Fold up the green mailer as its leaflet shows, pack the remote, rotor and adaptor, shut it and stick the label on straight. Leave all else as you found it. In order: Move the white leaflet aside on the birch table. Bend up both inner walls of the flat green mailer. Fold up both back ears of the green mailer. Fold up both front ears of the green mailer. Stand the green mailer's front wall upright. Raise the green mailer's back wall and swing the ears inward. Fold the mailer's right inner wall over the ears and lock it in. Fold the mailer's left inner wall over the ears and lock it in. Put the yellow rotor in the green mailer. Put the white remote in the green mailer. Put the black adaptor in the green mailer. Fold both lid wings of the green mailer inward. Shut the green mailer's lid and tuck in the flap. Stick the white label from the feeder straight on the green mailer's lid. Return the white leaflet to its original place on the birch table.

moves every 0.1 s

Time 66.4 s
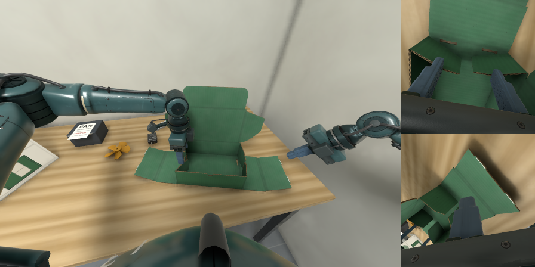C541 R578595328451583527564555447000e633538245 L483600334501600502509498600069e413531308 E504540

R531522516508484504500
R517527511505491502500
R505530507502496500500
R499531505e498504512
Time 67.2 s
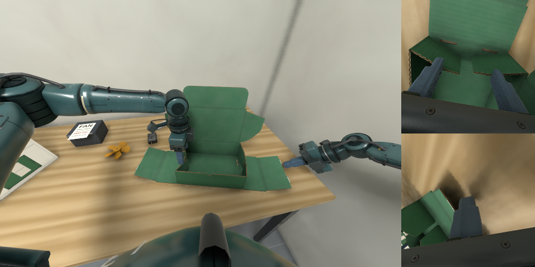C541 R586616333443578525569562462000e631543253 L483600334501600502509498600069e413531308 E504540

R500501502
hold
R499501502
R489500502
R477500503
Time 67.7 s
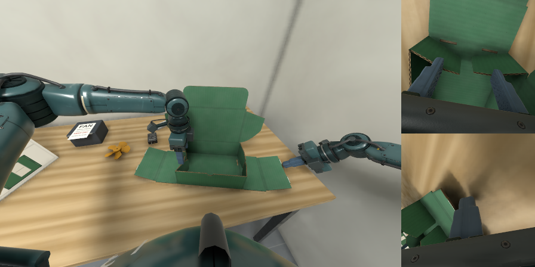C541 R585616334443579525569562462000e631543254 L483600334501600502509498600069e413531308 E504540

R470497504
R468494504
R473485504
R477478502500499500500e498489504
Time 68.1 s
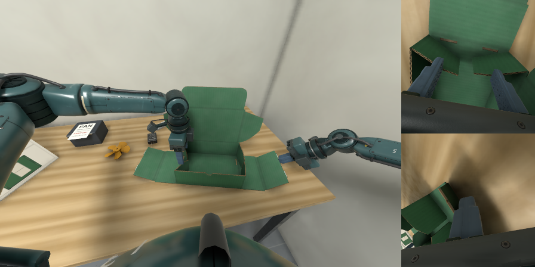C541 R573611335443578525569562462000e630541257 L482600334501600502509498600069e413531308 E504540

R479475502501498498500
R479473502502496495510
R476474503504493492507
R476476503505491490518
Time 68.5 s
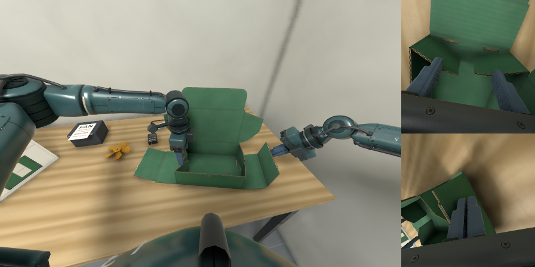C541 R565601336448582525576558469005e629536259 L483601334501600501509499600071e413531308 E504540

R475478504506489488500
R473481505507487485536e486479522
R473486506507486484500e482476525
R473491507506486483540
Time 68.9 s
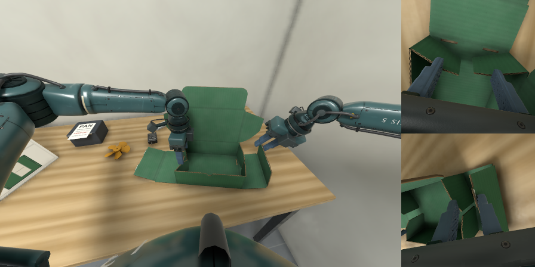C541 R554591337462589526590542490032e623527268 L482600334501600501509499600069e413531308 E504540

R473499506503491485500
R470506505500498487530
R472512504499502489500
R477515503499503490509
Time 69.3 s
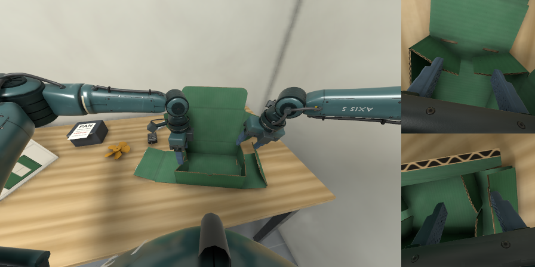C541 R542593339480594526598522497068e610520282 L482600334501600501509499600069e413531308 E504540

R484518502499502491500
R490519501499502492492
R494519501500503491500
R497520500501503491493
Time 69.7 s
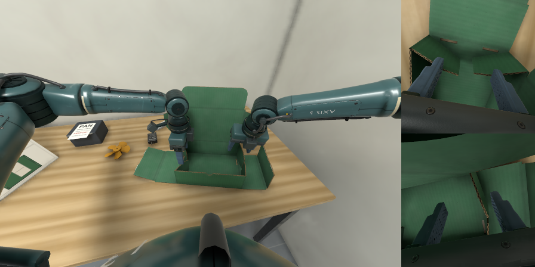C541 R537600339494596526599508493063e600518290 L483600334501600501509499600069e413531308 E504540

R500520501503502493500
R502520501504501495492e490502507
R503520500505501497500e494503505
R504519501505500499461
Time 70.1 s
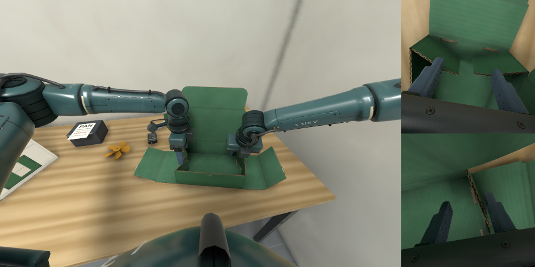C541 R537609339503595532600500491048e595520294 L483600334501600501509499600069e413531308 E504540

R505514501504500500500
R505508500503500500500e508509498
R504503501e507509498
R504500501501500500500e507507497
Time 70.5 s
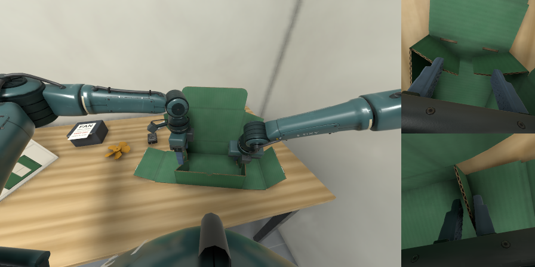C541 R539612339503593536600500491012e597523294 L483600334501600501509498600069e413531308 E504540

R503498501e506503497
R503498501
R503498501
R502498501501500499500
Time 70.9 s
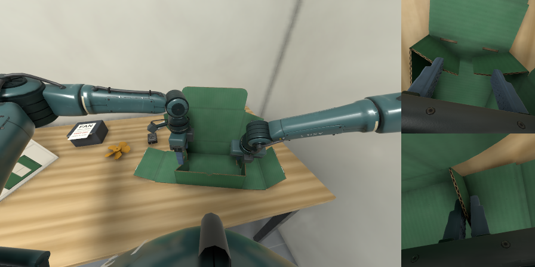C541 R541611338503593537600501491008e599524292 L483600334501600501509498600069e413531308 E504540

R501504501
R500512501500500500500
R500517501
R500517502
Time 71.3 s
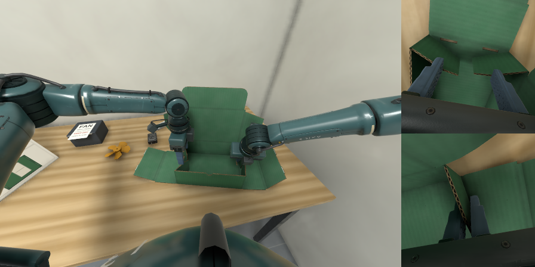C541 R541615338503593538600500491008e599526293 L483600334501600501509499600069e413531308 E504540

R500517501
R500516501
R500512501
hold
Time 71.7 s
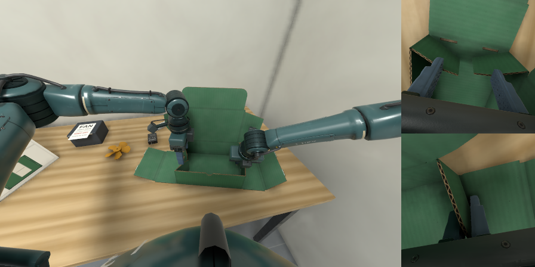C541 R541618339503592539600500491008e598528295 L483600334501600502509498600069e413531308 E504540

hold
R501503500498500500509
R502493498
R502476493
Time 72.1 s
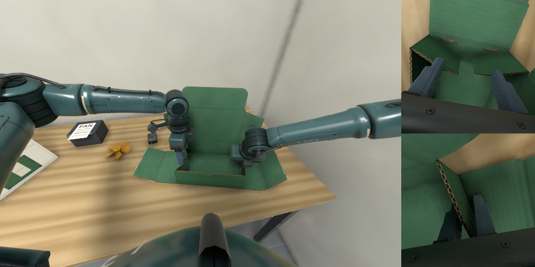C541 R541615338504593537600500491017e599527293 L483600334501600501509499600069e413531308 E504540

R499461488
R498453483e509471484
R500451481500500501482e512471479
R508452481498502506500e525479469
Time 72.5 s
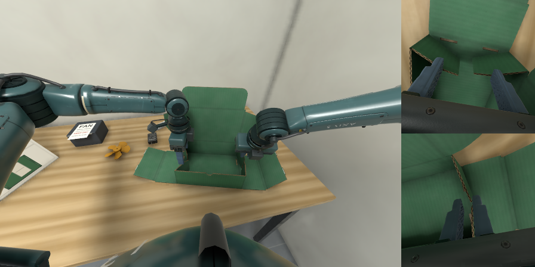C541 R541595330502593538600502491010e604516286 L483600334501600501509499600069e413531308 E504540

R519457482496504512500
R531465485495506517500
R541475490494506520500
R547489498493506521500
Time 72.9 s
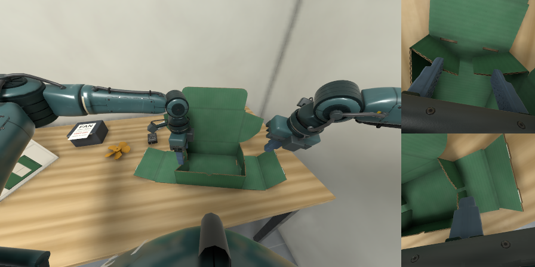C541 R556581324480593531595527482000e623519264 L483600334501600501509499600069e413531308 E504540

R550500505493506520500
R551505508494506519500
R549506508495506518500
R540505507496505515500
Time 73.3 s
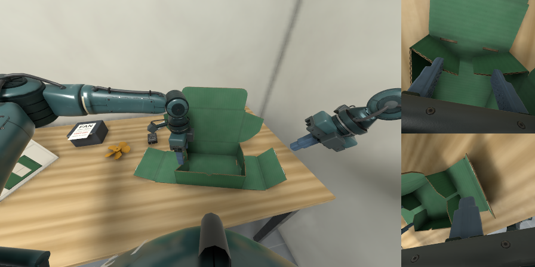C541 R577582326456586527581550470000e633533245 L483600334501600501509499600069e413531308 E504540

R528504506497503510500
R515503504498502505500
hold
hold
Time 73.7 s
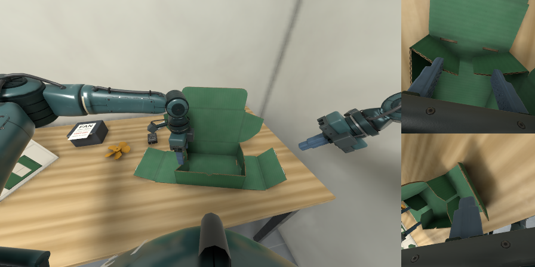C541 R583583327451583526576555467000e634535242 L483600334501600501509498600069e413531308 E504540

hold
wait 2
R499502502
R499503502
hold
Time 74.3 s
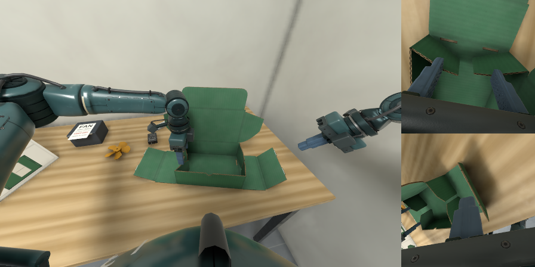C541 R583583328451583526577555467000e634535243 L483600334501600501509498600069e413531308 E504540

hold
R500513504499500501500 L496514499498500501508
R500526508499501503500 L495513499
R500535510499501504500e498501510 L494514499
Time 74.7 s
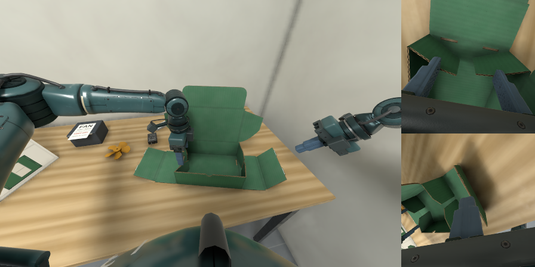C541 R583589329450583525575556466000e633536244 L483600334501600501509499600076e413531308 E504540

R500538510499501504500e497501514
R500539511499502504500e497505515
R500539510498502504500e497510515
R499534509499501503500e496510516
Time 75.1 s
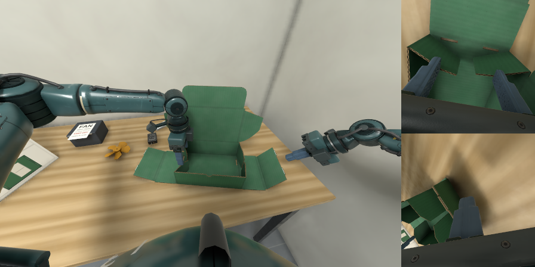C541 R583605333445580525571560463000e632538251 L482600334502600501509499600076e412531307 E504540

R499526507499501503500e497509512
R500515504
R500505502
hold
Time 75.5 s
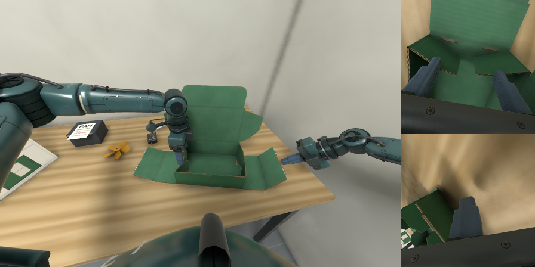C541 R583612334443578525569562462000e631540254 L482600334502600501509499600076e412531307 E504540

hold
hold
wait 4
R490503499 L495513499499500502509
R480505497 L496512499
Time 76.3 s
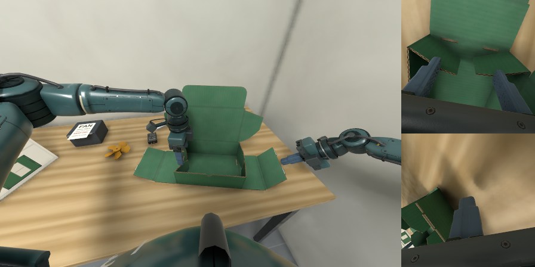C541 R581612334443578525569562463000e631540254 L482599334502600501509499600077e412531307 E504540

R475507496
R475507496
R475503498
R476498500
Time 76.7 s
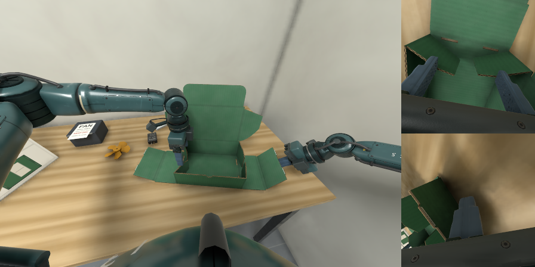C541 R570615332443578525569562462000e630540257 L482599334502600501509499600084e412531307 E504540

R480491502
R484485502500499500500
R486481501
R486481501501499499510e498488503
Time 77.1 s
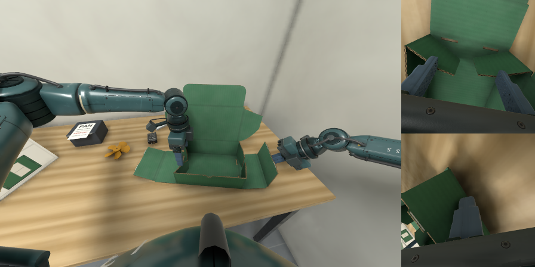C541 R563608332443578525569562463000e629538259 L482599334502600501509499600084e412531307 E504540

R485482500501498497507
R483483500502498497518
R482486499502497496500
R484490498502496496500
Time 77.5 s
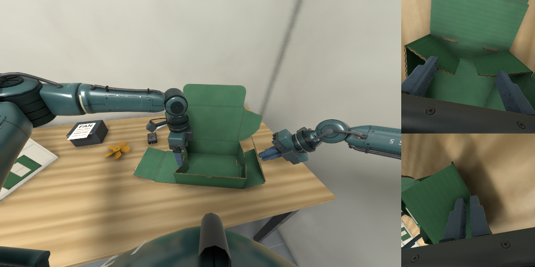C541 R556601332446580525573559467012e628533261 L482599334502600501509499600084e412531307 E504540

R490495499
hold
hold
R499501501500500500500
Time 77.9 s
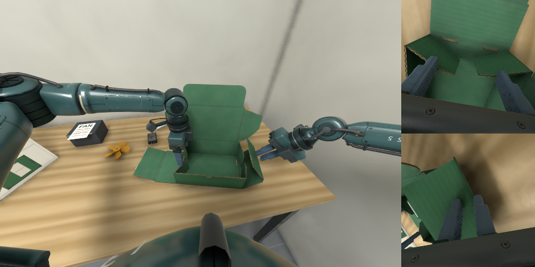C541 R554599331447581525575558469018e627531262 L482599334502600501509499600084e412531307 E504540

hold
hold
R500502502498501502540
R500503503497503505540
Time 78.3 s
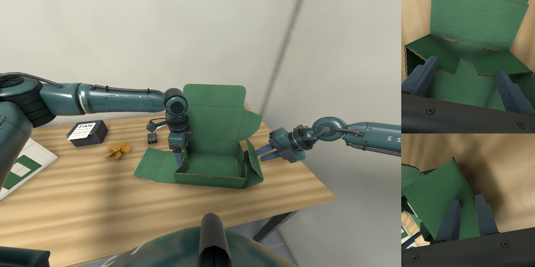C541 R554600331446581525574559468022e627532262 L482599334502600501509499600084e412531307 E504540

R500503503497504506540
R501503503498503505537
R500502502499502503500
hold
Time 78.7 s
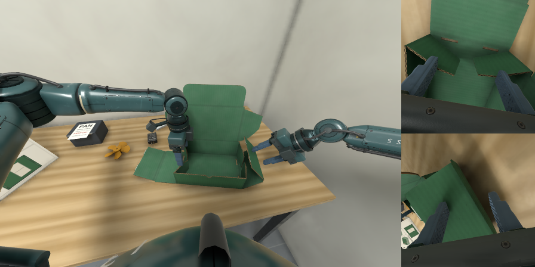C541 R554600332442577525568563463062e628534261 L482599334502600501509499600084e412531307 E504540

R499501501
R499501502
R497503502500500501500
R494504502
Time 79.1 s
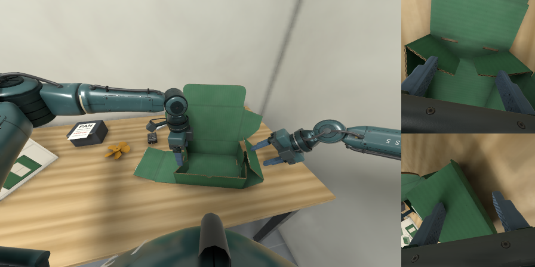C541 R554601332441577525568564463068e628534261 L482599334502600501509499600084e412531307 E504540

R492504502499500501500
R492504501
R496504501
R498503501500499500500
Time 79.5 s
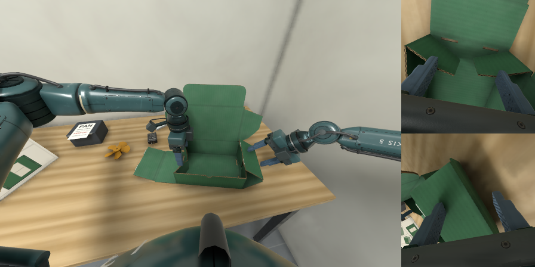C541 R551602332440576524567564463068e627534263 L482599334502600501509499600084e412531307 E504540

hold
R500501501500500500500
R499500501
R492497502500500498500
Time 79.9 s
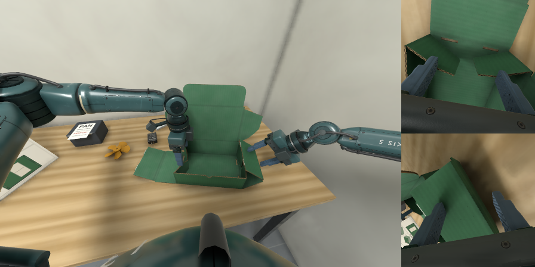C541 R551602332440576525567564463068e627535263 L482599334502600501509499600084e412531307 E504540

R485494504501499496500
R482493506503495492500
R484494508506491487500e484480522
R484496508507488484497e479475525
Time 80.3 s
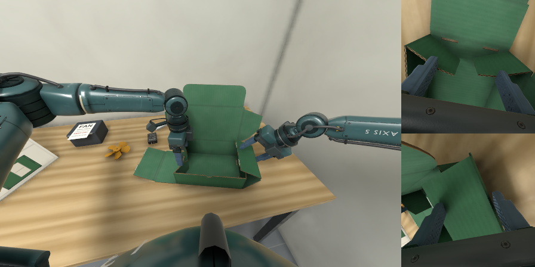C541 R544599335450583525579555475068e622529270 L482599334502600501509499600084e412531307 E504540

R484497509508487482500e477477525 L496514499499500502492
R485499509507487481500e475480525 L496515499
R486501509506487481500 L497516499
R487505509503492480500e469488527 L497516499
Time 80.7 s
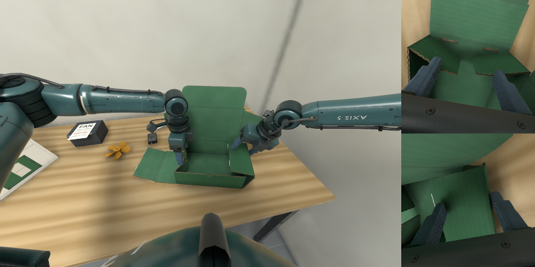C541 R538598337467591525593535494065e611520281 L482600334501600501509499600075e413531307 E504540

R488510508501499480497e465492528
R492515505501503481500
R497518503501504482493
R501519501502503487500e478503515
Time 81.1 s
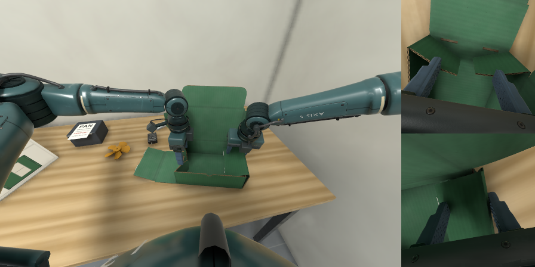C541 R535604340498596528600504493055e596516292 L482600334501600501509499600075e413531308 E504540

R504520500504502493493e495513508
R505521500505501497500e500514505
R507520500505501498460e501511503
R505513500e506510500
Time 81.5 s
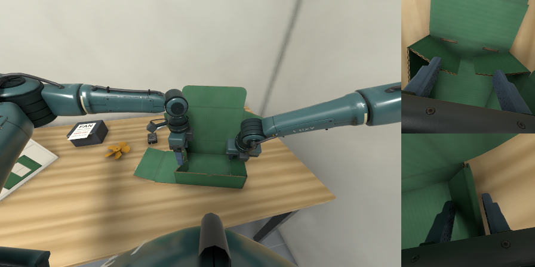C541 R537612339503594535600500491035e594521295 L482600334501600501509499600075e413531308 E504540

R505507501502500500500e508509498
R505502501e508507497
R505500501501500499500e508506497
R503498501
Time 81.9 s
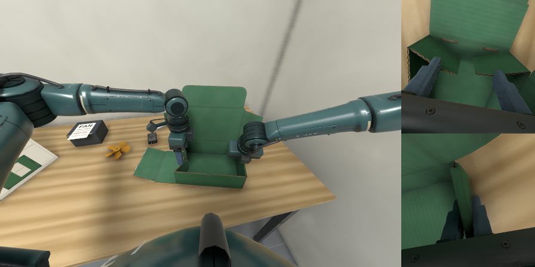C541 R539613339503593537600500492012e597524294 L482600334501600501509499600075e413531307 E504540

R503496501501500500495
R504496501
R504498501
R504504502 L497516499
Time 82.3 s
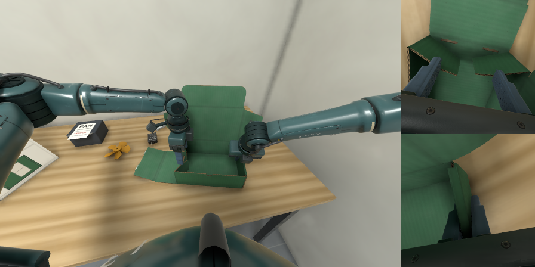C541 R539612339502593537600501492009e598524293 L482600334501600501509499600075e413531307 E504540

R504510502
R503515502
R503521502
R503526501
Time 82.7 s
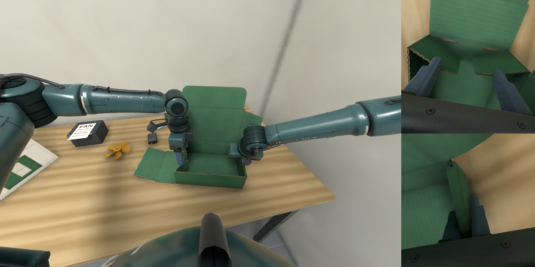C541 R539615340503592539600500492009e598526294 L483600334501600501509499600075e413531308 E504540

R503527501
R503525500
hold
hold
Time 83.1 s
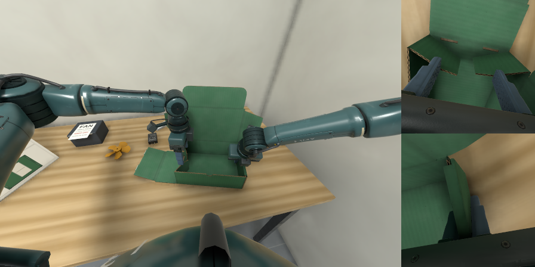C541 R540617340503593538600500492009e598528295 L483600334502600501509499600075e413531308 E504540

L495501499
L493488499499502501460e495489496
L487481500505511498460
L481483500509522495460
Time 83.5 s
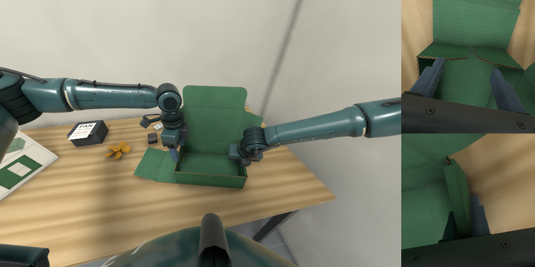C541 R540616339503593537600500492009e598527295 L478594333503600505521494598062e409528306 E504540

L476491499511527494460
L475496498512529494460
L476497497512530493460
L475498497511530493461
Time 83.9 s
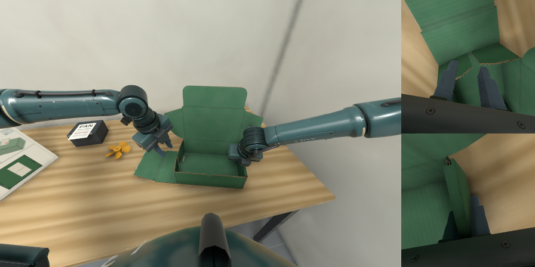C541 R540617339503593537600500492009e598527295 L467591331519596519558474577026e391530293 E504540

L475499498511529493500
L474499500512530493500
L470503504512530494500
L466507508511530494500
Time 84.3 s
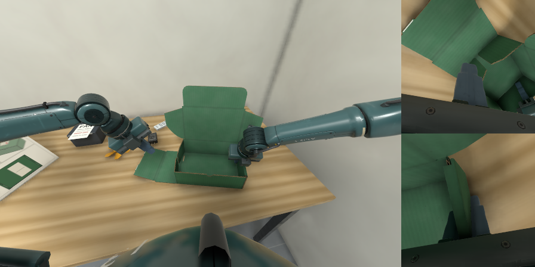C541 R540617339503593537600500492009e598527295 L454591331538590523581456539000e376537275 E504540

L463510512511529493500
L461512514511528493500
L461514515511527494500
L463516515511526495500
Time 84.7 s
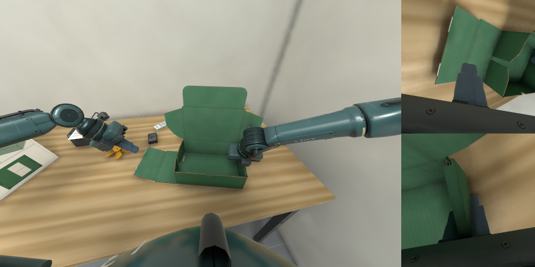C541 R540617339503593537600500492009e598527295 L437596336555581519583445496000e370542262 E504540

L473521512508520496500
L487527508505512498500e501502506
L497531505503506499500
L502531504501502500500
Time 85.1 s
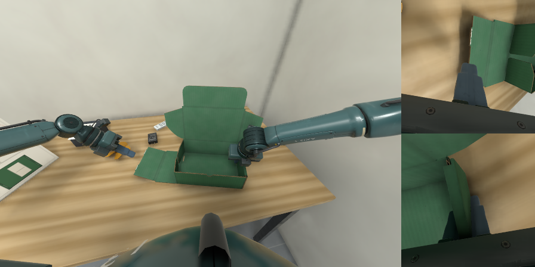C541 R540617339503593537600500492009e598527295 L432607338561578515579442479000e370543264 E504540

L504530503
L504527504
L503518503
hold
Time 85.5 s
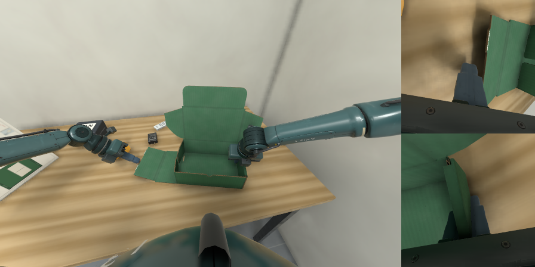C541 R540617339503593537600500492009e598527295 L433616339561578515579443479000e372546267 E504540

hold
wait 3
L501502503
hold
L501502502
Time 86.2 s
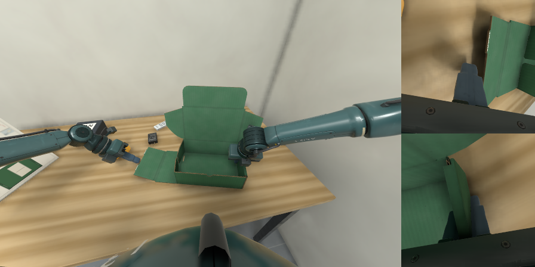C541 R540617339503593537600500492009e598527295 L433616339560578515579443479000e372546267 E504540

hold
hold
L512501500
L524501499
L530500499
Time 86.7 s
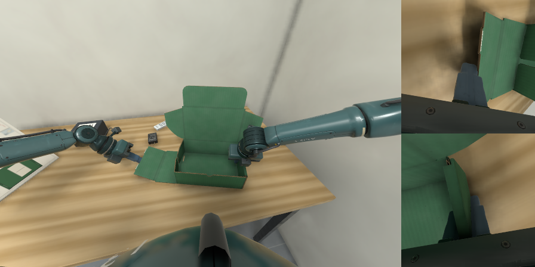C541 R540617339503593537600500492009e598528295 L439616338560578515579443479000e373547269 E504540

L530499499499500500510
L528494499
L530492499499501500529e506494513
L527493500
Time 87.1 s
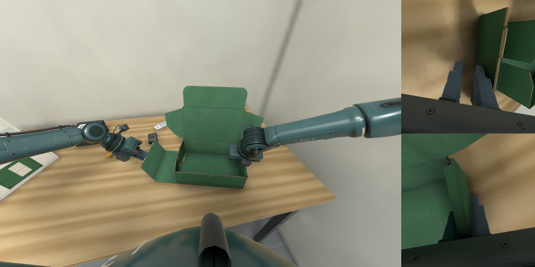C541 R540617339503593537600500492009e598528295 L449612337561578514579442480022e374545272 E504540

L521487506500501499533
L518483508500501497500
L519484511500501496532
L520487512500500496500
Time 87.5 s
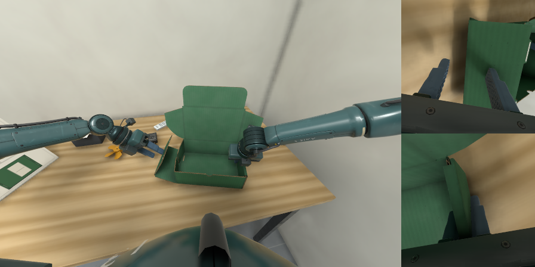C541 R540617339503593537600500492009e598527295 L456605339564576513577440478053e376544276 E504540

L518491511500500497500
L511496508
hold
L501501503
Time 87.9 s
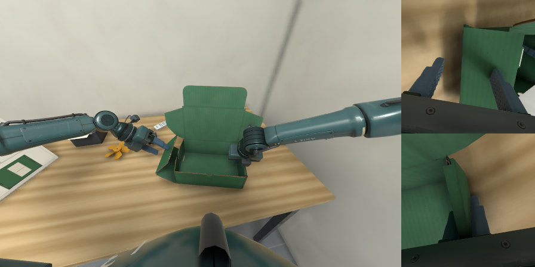C541 R540617339503593537600500492009e598527295 L461602342566574513575438478067e378544279 E504540

hold
L502502503499500500500
L507505502499501497500
L512508502499501495500
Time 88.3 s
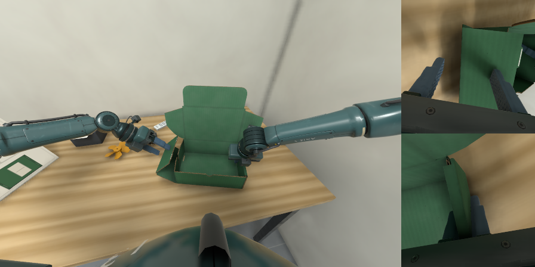C541 R540617339503593537600500492009e598527295 L462603342568572512573435477067e378544280 E504540

L515507502499501495500
L516503502499501497500
L516498502500500501500
L515494502500499505500
